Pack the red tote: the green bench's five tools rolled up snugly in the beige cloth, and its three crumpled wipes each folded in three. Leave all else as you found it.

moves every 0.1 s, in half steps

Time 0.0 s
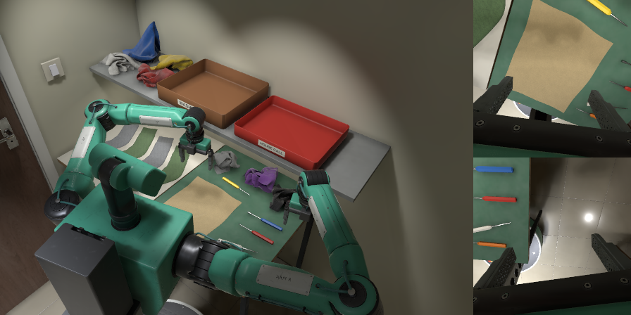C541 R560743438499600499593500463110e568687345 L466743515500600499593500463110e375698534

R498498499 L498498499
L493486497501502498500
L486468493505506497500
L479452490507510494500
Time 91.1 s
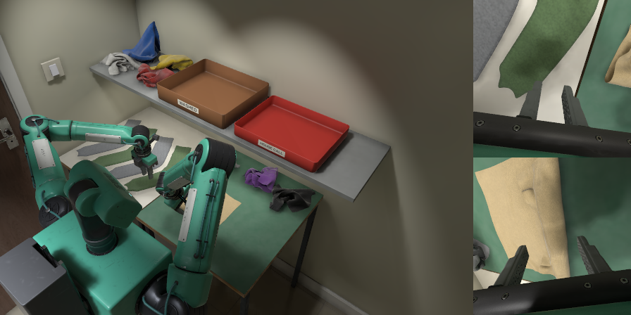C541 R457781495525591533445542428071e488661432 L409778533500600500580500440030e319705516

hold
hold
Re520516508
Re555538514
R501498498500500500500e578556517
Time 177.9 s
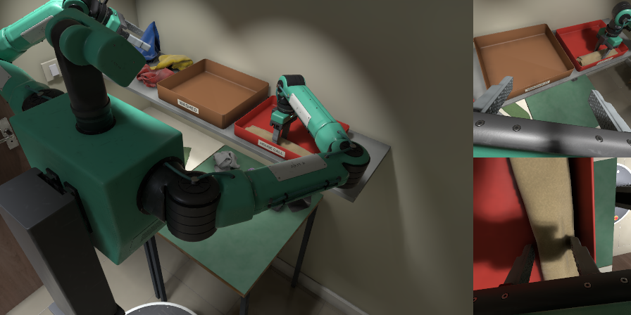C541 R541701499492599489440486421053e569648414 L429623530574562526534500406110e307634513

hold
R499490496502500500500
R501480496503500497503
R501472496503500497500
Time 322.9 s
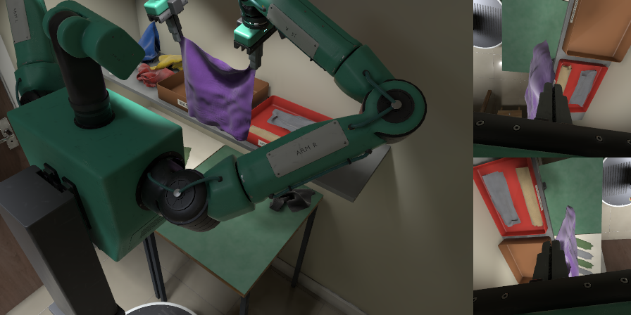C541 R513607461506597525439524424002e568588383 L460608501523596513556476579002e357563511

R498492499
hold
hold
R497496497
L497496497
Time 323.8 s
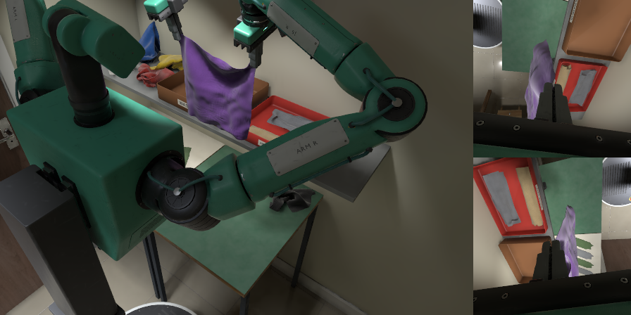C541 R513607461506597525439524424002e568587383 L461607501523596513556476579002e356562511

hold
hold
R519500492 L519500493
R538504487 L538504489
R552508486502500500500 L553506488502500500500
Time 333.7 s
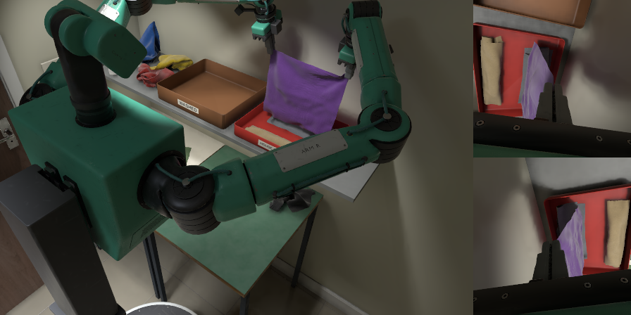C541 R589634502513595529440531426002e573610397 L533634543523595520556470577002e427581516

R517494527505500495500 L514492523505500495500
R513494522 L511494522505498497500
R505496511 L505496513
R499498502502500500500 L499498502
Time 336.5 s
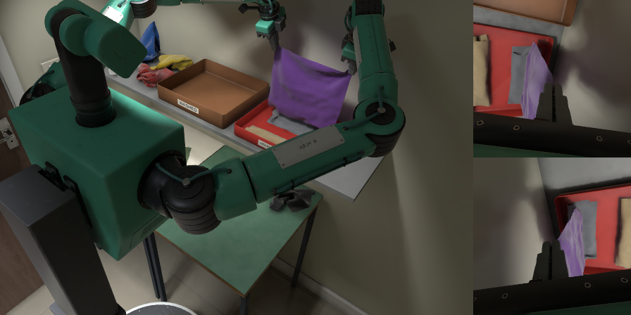C541 R593634507515594531441534427002e572609401 L536634548525594524555466576002e430582516

hold
hold
R496508499 L494508499
R496518499 L494520499
R496524499 L496526499
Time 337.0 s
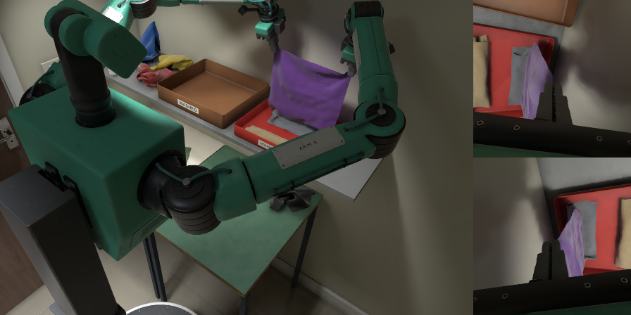C541 R592636507515594531441534427002e572611400 L536636548525594524555466576002e429583516

R496524499 L496526499
R493526496498500500500 L495526497498500500500
R489526488497500503500 L492528494496500501500
R483524479493500504500 L484528485495502503500
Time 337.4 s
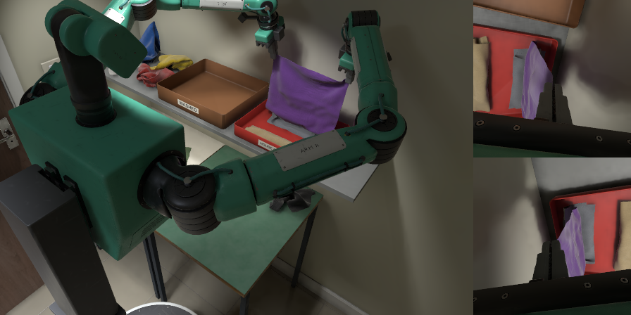C541 R592642506514594530441532426002e573613399 L536642547525594522555467577002e429585518

R478522474493500506500 L478526478493502506500
R473522473493498506500 L476526475493500506500
R475524471493498506500 L475526473493500506500
R477526473493500504500 L478526474493500504500
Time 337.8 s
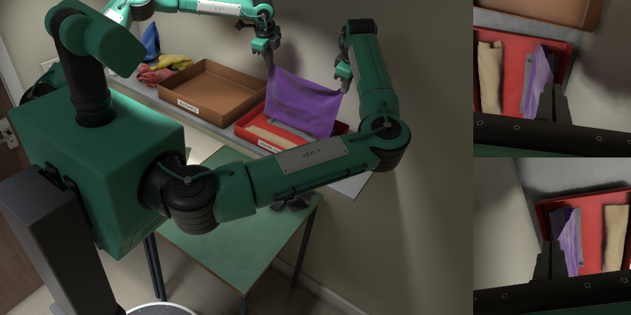C541 R587648500510596525440526424002e575616395 L532649542521596517557474578002e427586520

R478526474493500504500 L478526474493500504500
R478524476495500505500 L478526476493502506500e501506504
R478522476495500505500 L478524478495502505500
R478520474495498503500 L480522476495500503500
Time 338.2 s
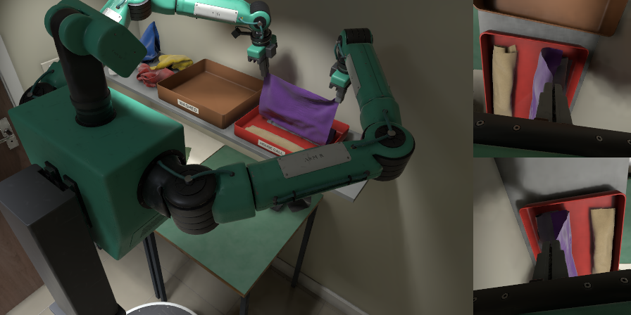C541 R583654495507598521439521423002e576618391 L528655537517598513559479578002e425586521

R478520474495498503500 L480522476495500503500
R478518478495500503500 L480520478495500503500
R481516482495500503500e501504496 L481518480495500503500
R484514483495500503500e501502494 L482514484495500503500
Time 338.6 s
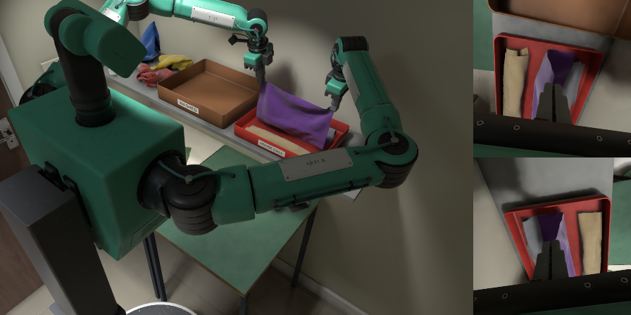C541 R580658490504598517439516422002e577620388 L524659532515598509559484579002e424587522

R486510485497500503500e501504496 L484512485
R489504490 L489506490
hold
hold
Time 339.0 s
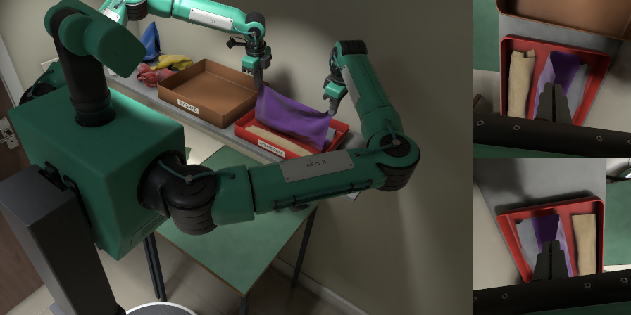C541 R578660488503599516439514422002e578620387 L523661530514599507559486579002e423587523

hold
hold
hold
hold
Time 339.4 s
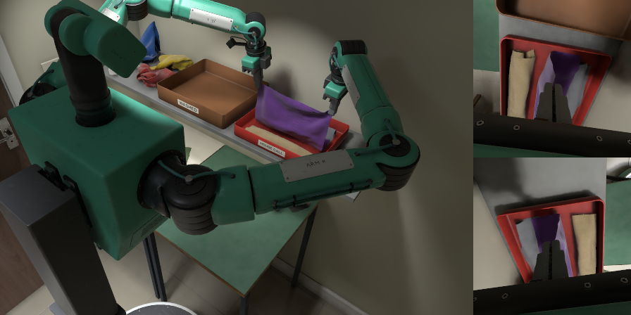C541 R578660488503599515439514422002e578620387 L523661530514599507559486579002e423587523

hold
hold
R501500506501500498500 L502498508
R505502513503500497500 L508500515501500498500
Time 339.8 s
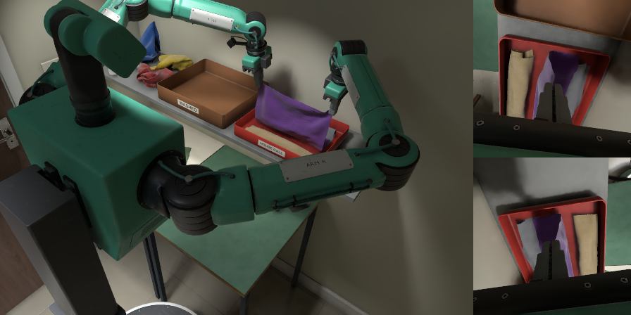C541 R579660489504599516439515422002e578620387 L524661531514599508559485579002e423587523

R508504519505500497500 L510502518503500497500
R513504520505500495500 L513502522505500497500
R515506521507500494500 L516502523507500494500
R513506522507502494500 L516502523509500494500
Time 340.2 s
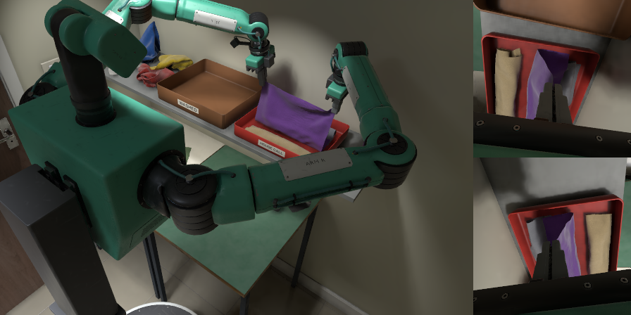C541 R583662494507598521439521423002e577621389 L527662537517598512558480579002e426589523

R514508523507502494500 L516506525509500494500
R514510523509500494500 L517508527507498494500
R514514523509500494500 L517512527507498494500
R515516521507500494500 L516514525508500492500
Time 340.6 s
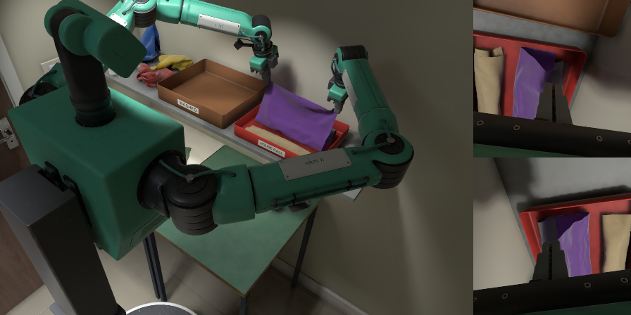C541 R586665499511596526440527425002e577623391 L532665542521596517557474578002e428592522

R513520520507500494500 L513518522508500492500
R511522520507500494500 L511522522507500494500
R510522516507502494500 L510524518507500494500
R510522514507502494500 L510526516507498494500
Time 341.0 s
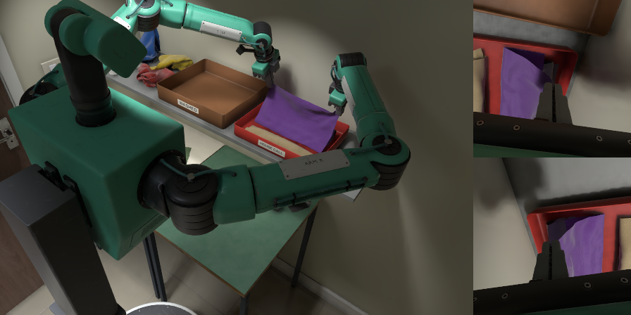C541 R590671503515594531441533427002e577626393 L536670547525594522556467576002e430595523

R507524513505500495500 L507526513507498494500e518516496
R505524511505500495500 L505524511505500497500
R502520508 L504522509503500497500
R501520506503500497500 L502522508503500497500
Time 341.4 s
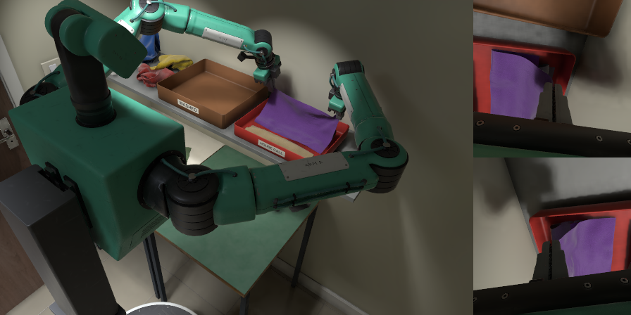C541 R592676506517593534442537428002e577628393 L538676550527593526554463575002e433597522

R501520506503500497500 L499520506503500497500
R499516504 L501516504503500497500
R499506502 L498510500
hold
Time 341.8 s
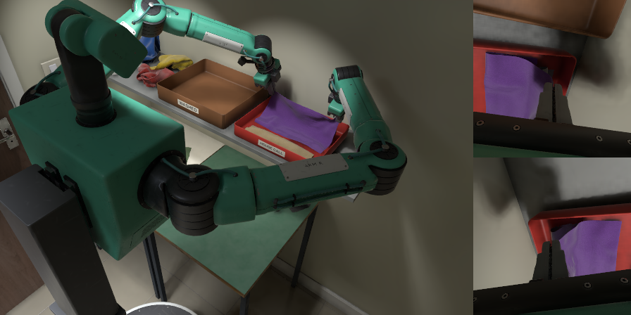C541 R592679507518592535442539428002e577630393 L538680550528592527554461575002e434599523

hold
hold
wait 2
R498496499 L498496499
hold
